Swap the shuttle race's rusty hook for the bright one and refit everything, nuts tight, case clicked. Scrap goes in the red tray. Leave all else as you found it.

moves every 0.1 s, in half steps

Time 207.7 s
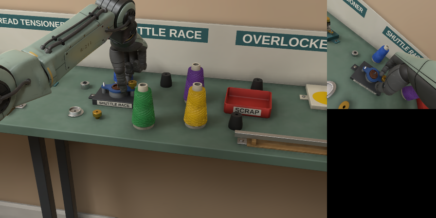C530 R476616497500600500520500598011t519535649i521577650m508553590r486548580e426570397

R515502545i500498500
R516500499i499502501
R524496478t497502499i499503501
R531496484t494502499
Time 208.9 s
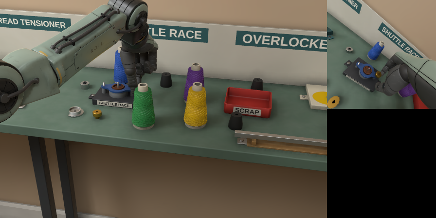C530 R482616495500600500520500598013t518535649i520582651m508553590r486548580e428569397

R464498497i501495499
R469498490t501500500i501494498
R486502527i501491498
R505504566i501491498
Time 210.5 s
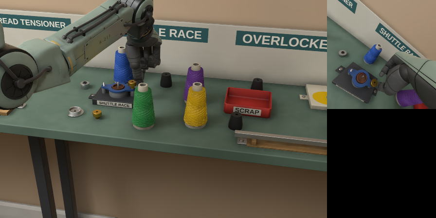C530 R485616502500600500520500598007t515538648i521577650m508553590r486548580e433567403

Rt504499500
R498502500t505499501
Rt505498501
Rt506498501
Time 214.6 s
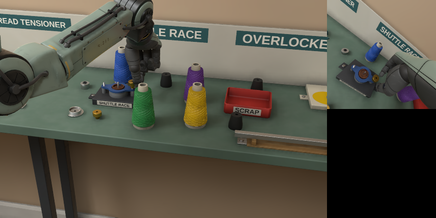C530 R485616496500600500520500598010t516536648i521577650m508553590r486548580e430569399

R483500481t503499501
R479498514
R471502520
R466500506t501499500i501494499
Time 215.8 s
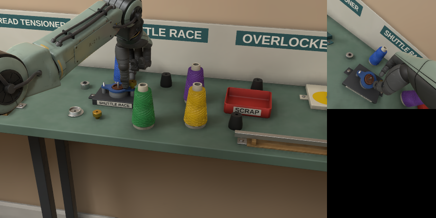C530 R480616501500600500520500598012t527533649i521577650m508553590r486548580e430568401

R537496509t490502499
R531498512t490505498i499503501
R520498499t494508497i499503500
R503500480t500503499
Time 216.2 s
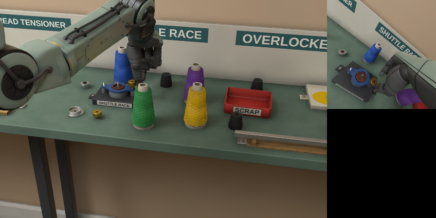C530 R486616502500600500520500598014t516533649i520578650m508553590r486548580e433567403

R486502473t503500500i500501500
R477502482t504498501
R472502496
R476502504
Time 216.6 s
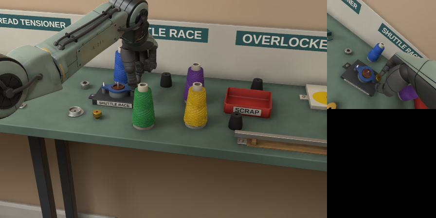C530 R482616497500600500520500598014t519533648i520580650m508553590r486548580e429569399

R488500503
hold
hold
hold
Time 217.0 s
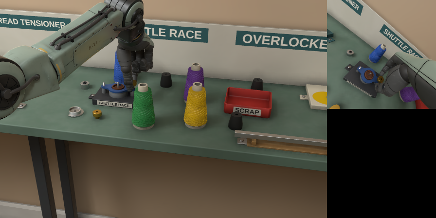C530 R480616498500600500520500598015t519532649i520580650m508553590r486548580e429569399

hold
R502500502
Rt500502500i500498500
R502498500t500505500i500495500
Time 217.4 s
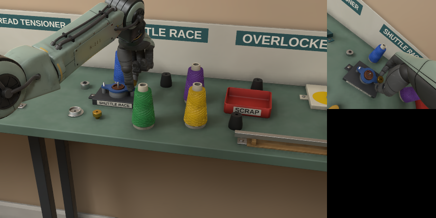C530 R481616498500600500520500598013t519533649i521579650m508553590r486548580e429569399

Ri500495500
Rt501504500i501494500
Rt501499500i501494500
Rt500503499i500497499
Rt501510497i501491497m500500497r500500498
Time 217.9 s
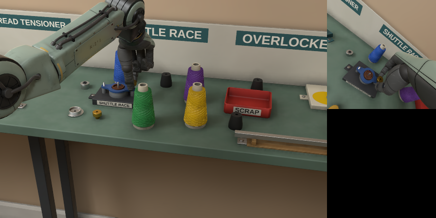C530 R481616498500600500520500598008t519536649i521574651m508553590r486548580e429569399

Rt501517495i502485494m500499496r500500496
Rt502518495i503483494
R500496500m500500496r500500496
R500494500m500500496r500500497
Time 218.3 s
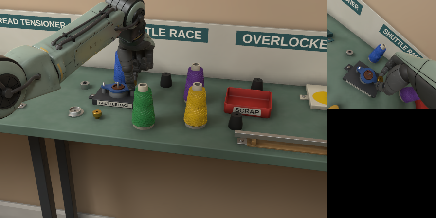C530 R481616498500600500520500598005t519538648i521573650m508552585r486548575e429569399

R500492500m500500496r500500497
R500490500m500500496r500501497
hold
Rm500500496r500501497
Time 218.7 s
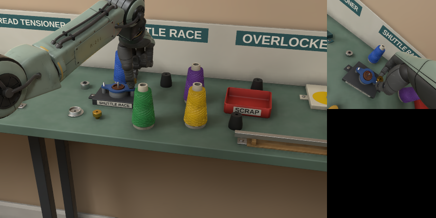C530 R481615498500600500520500598005t519538648i521573650m508552580r486549571e429569399

hold
Rm500501497r500501497
hold
R500496500
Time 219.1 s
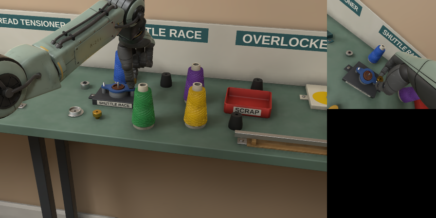C530 R481615498500600500520500598006t519538648i521573650m508553577r486550568e429569399

R500490500m500501499r500501499
R500486500
R500486502
R503482510
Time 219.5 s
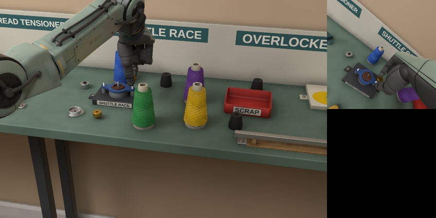C530 R481612498500600500520500598006t519538648i521573650m508554576r486551567e429569399

R506478522
R509482545
R515490563
R517502573
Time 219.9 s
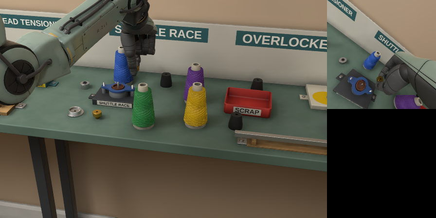C530 R483609507500600500520500598006t519538648i521573650m508554576r486551567e434565407

R517514571
R512532555
R509548537
R506552522
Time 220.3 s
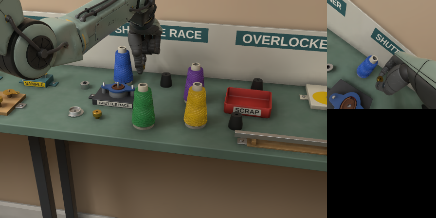C530 R486616520500600499519501598006t519538648i521573650m508554576r486551567e439560418

R503548510
R500538502
R498528498
R498522498t503517495
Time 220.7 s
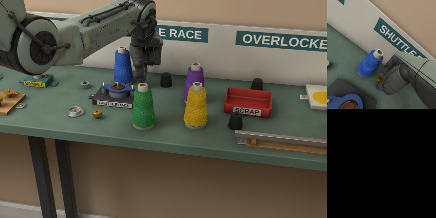C530 R486624521500600500520501598006t519538648i521573650m508554576r486551567e439559419

R500516500
R500508500
hold
hold
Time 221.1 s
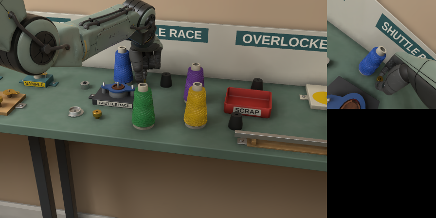C530 R486626521500600500520500598006t520538648i521573650m508554576r486551567e439559419

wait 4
R502500498
hold
R500498500
hold
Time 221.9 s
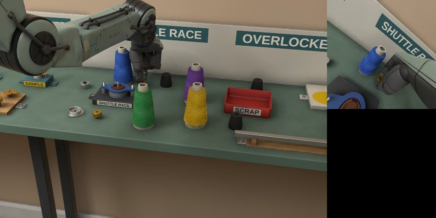C530 R487626521500600500520500598006t520538648i521573650m508554576r486551567e439559419

hold
R500500500t501513496i502488496
Rt500504499i500496499
Rt500499500i500501500
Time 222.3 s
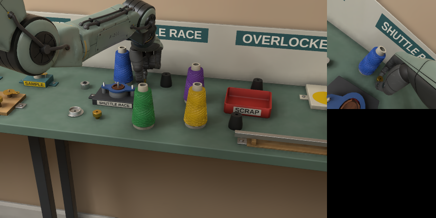C530 R487626521500600500520500598008t520537648i521574650m508554576r486551567e439559419

hold
Rt500499500
Ri500500499
Rt500497500i499503500
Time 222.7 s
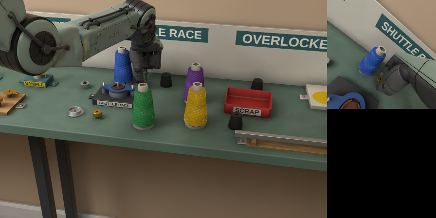C530 R487626521500600500520500598010t520535649i521575650m508554576r486551567e439559419

Rt500494500i499507500m500498503r500499503
Rm500499505r500499506
Rt500498500m500499509r500499506
R500498500m500499509r500499507
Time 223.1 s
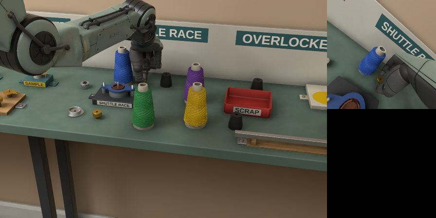C530 R487626521500600500520500598017t520530649i520582650m508552583r486550573e439559419

R500492500m500498505r500499506
R500480500m500500503r500499505
R500464500m499501502
R500446500
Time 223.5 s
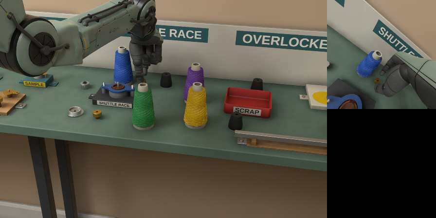C530 R487620521500600500520500598017t520531649i520582650m508552588r487549579e439560418

R500428500m500501502
R500416500
R500412500
R500416500
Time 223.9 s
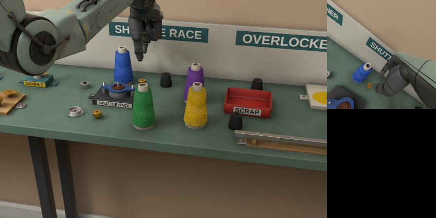C530 R487602521500600500520499598017t520531649i520582650m508553589r487549579e439559419

R500428500
R500444500
R500462500
R500476502
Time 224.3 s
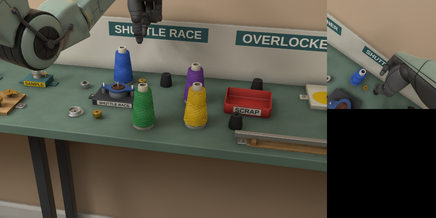C530 R487591521500600500520500598017t520531649i520582650m508553589r487549579e441558421

R500488502
hold
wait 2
Rt499498501i499502501
Rt499490502i498512502
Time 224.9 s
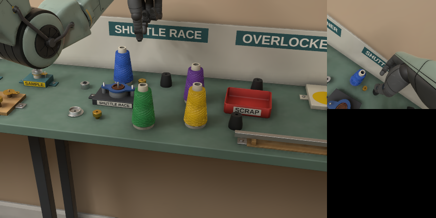C530 R487590521500600500520500598020t520529649i520584651m508553589r487549579e441557421

Rt499475502i498527502
Rt500464499i500533499
Rt501468497i501528496
hold
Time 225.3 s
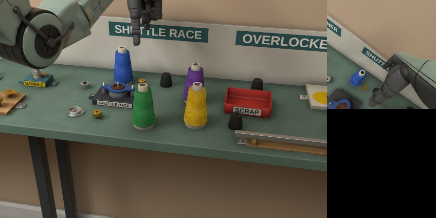C530 R487590521500600500520500598076t520491649i519621650m508553589r487549579e441557421

Rt500492498
Ri500502499
hold
R500498498t500503501i500497501
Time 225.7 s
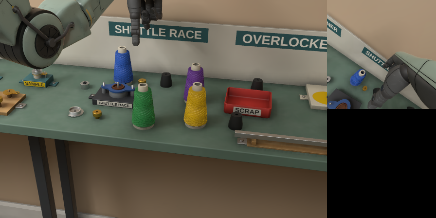C530 R487590521500600500520500598081t519487647i520621650m508553589r487549579e441557421

R500494498t500507501i500496500
R497490492t500510501i500494500
R493486484t500510500i500491500
R488486473t500510500i500491500
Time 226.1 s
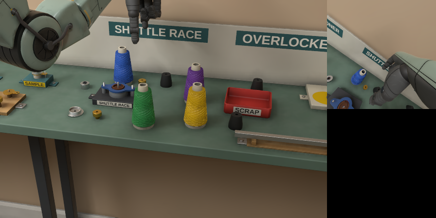C530 R485587519500600500520500598064t520499649i520612650m508553589r487549579e440558420

R483488463t500510500i500490500
R479494455t500510499i500490497
R478500451t500510496i500490492
R481508453t501510489i500493492
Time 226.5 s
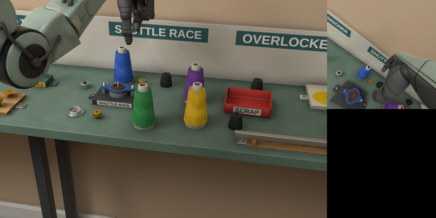C530 R481586510500600500520500598046t520511647i520599646m508553589r487549579e436563413

R483516459t501509487i500496492
R485528465t499501496i501496492
R486540469t500501496
R488550477t501504496i500500502
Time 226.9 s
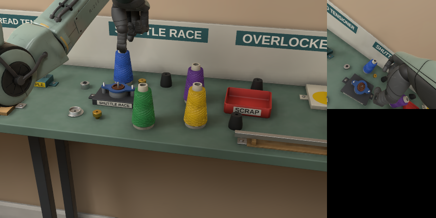C530 R477594501500600500520500598035t520518637i521592635m508553589r487549579e432567405

R493558482t501508494i500497504m500500498r500500498
R495558488t500500499i500499499m499500500r500499500
R497550492t500502501i501495496m500500499r500500499
R498542496t500507500i501491495m500500496r500500497
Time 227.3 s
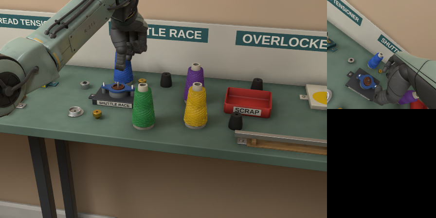C530 R477605499500600500520500598029t521523634i521589636m508553588r487549578e428569400

R498532498t501512498i502488496
R498524500t500495499i499505500m500500503r500500502
R500516500t500491500i499510501
R500508500m500500504
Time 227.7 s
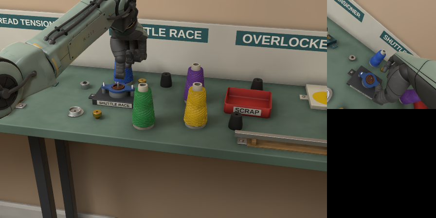C530 R476610499500600500520500598031t521522633i521591635m508553590r486549579e427569399

hold
hold
R500500500
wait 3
R490506501
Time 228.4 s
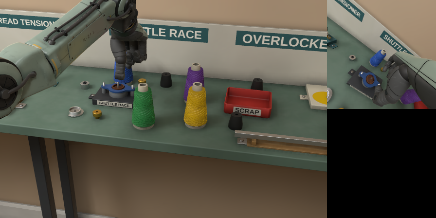C530 R476611499500600500520500598033t521520633i521592635m508553590r486549579e427569398

R482514503
R478526506
R478536506
R486536501
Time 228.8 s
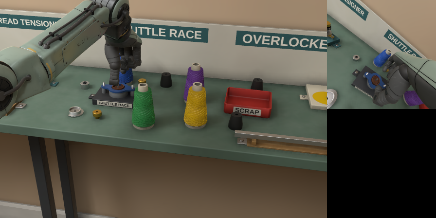C530 R472616500500600500520500598033t521520633i521592635m508553590r486549579e425570397

R496530500
R500524500
R500520498
R500512500
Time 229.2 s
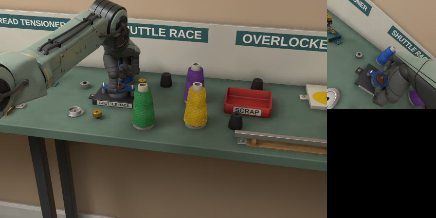C530 R471622500500600500520500598033t521520633i521592635m508553590r486549579e425570396

hold
hold
Rt500502496i500498497
Rt501505496i501495496
hold
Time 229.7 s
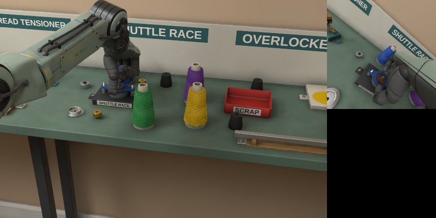C530 R471622500500600500520500598028t522523630i522589631m508553590r486549579e425570396

Rt501503499i501496499
Rt499502501m500500498r500500499
Rt499503501m500500496r500500497
Rt499504500i500495498r500500496
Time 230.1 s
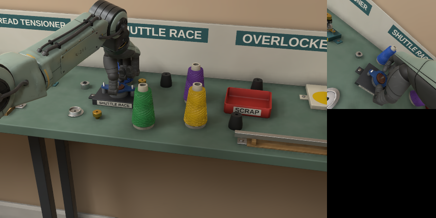C530 R471622500500600500520500598028t521523631i522589631m508553587r486549577e425570396

Rt500505499m500500496
Rt501506498i501495498m500500496r500501497
Rt501507498i501494498r500501497
Ri501493498m500500498
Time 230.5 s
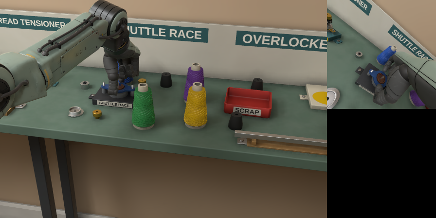C530 R471622500500600500520500598028t521523631i522589631m508553583r486550573e425570396

Rt501508498m500500498r500500498
R500494500
R500488500t501509497i502491497m500500498
R500482500
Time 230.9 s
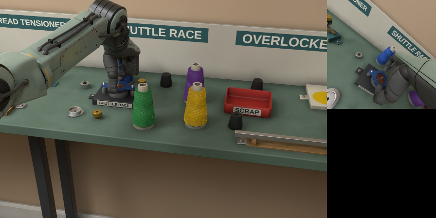C530 R471621500500600500520500598028t522523631i522589631m508553580r486550572e425570396

R500478500t500511497i501490497r500501499
R502478500
R500476500t501512497i502489496m500501498r500501498
R492468501
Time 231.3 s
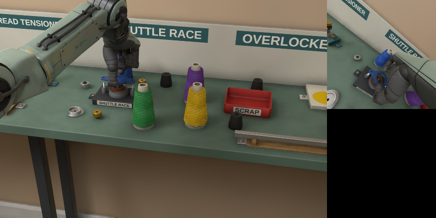C530 R471615500500600500520500598029t522523631i522589631m508553579r486551570e425570397

R478462502t501513497i502488496r500500498
R450462506
R424468507t501514496i501486495m500500499r500501499
R408482509
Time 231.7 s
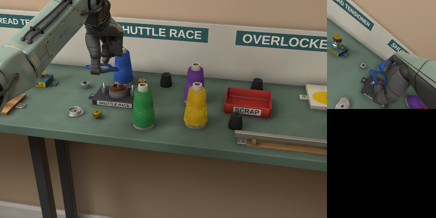C530 R459608501500600500520500598029t522523631i522589631m508554578r486551569e422571395

R399494511
R399510511t501515495i502486495m500500498r500500499
R404526509
R422548508
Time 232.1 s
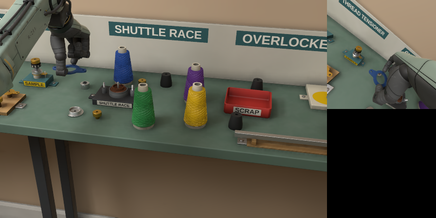C530 R437612503501600500520500598029t522523631i522589631m508554576r486552568e416572392

R442564506
R466568502
R486560501
R496546500
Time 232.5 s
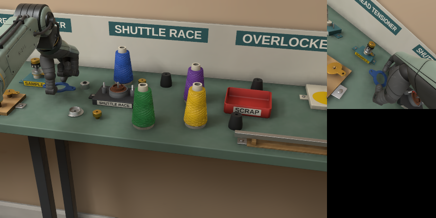C530 R430626504500600499520501598029t522524631i522589631m508554576r486552568e414572389

R500532500
R500524500
R500518500
R500510498
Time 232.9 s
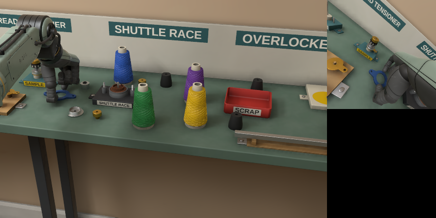C530 R430631504500600500520500598029t522524631i522589631m508554576r486552568e414572389

hold
R502500500
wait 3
Rt500508498i501493498
Rt500500501i500499500
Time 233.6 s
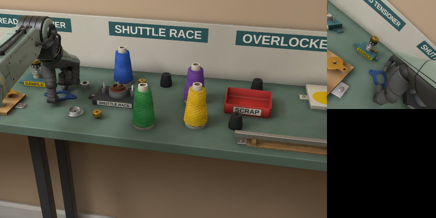C530 R430631504500600500520500598029t522523631i522589631m508554576r486552568e414572389

R500494500t500499501i500501501
R500484500t499499502i500501502
R500470500t500509497i501491497m500499512r500497511
R502454500t502522492i504479491m500499509r500498508
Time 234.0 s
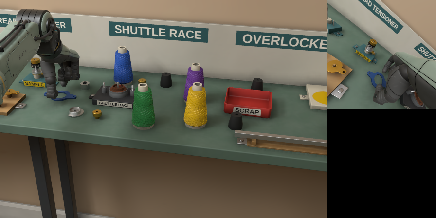C530 R430626504500600500520500598021t521528630i523583630m508552582r487549574e414572389

R512442497t501498497i500503498m500500511r500498510
R530436496t501493500i499508502
R552442496t500490502
R576456495
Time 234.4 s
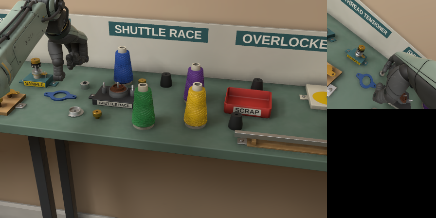C530 R439613503500600500520500598024t523526629i523587630m508553589r487548580e415572390

R592472491
R597486489
R597494489
R597498489
